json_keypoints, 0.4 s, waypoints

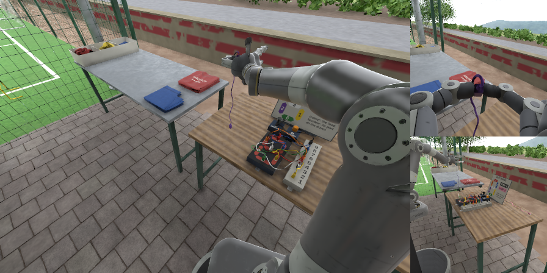R 785 271 1301, 90 43 -7, 43 -90 4, 7, tips 0 -17 157, 30 125 157, 0 14 160, -30 119 162. Base. Head 17 46. Camera 17 181 1568, 67 21 -72, 30 -96 0
{"arm": {"points": [676.9, 219.8, 1309.3, 779.4, 283.1, 1300.2, 791.0, 258.7, 1301.2], "thumb": [0.0, -16.5, 157.1], "index": [30.3, 124.9, 156.8], "middle": [0.0, 13.8, 159.7], "ring": [-30.3, 118.5, 162.5]}, "base": [0.0, 0.0, 0.000], "head": [0.301, 0.798]}

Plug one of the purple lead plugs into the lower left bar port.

{"arm": {"points": [679.0, 215.2, 1308.6, 783.2, 274.9, 1300.5, 791.7, 256.8, 1301.1], "thumb": [0.0, 6.1, 142.0], "index": [30.3, 126.5, 155.7], "middle": [0.0, -22.3, 131.4], "ring": [-30.3, 120.2, 161.4]}, "base": [0.1, 0.0, -0.001]}
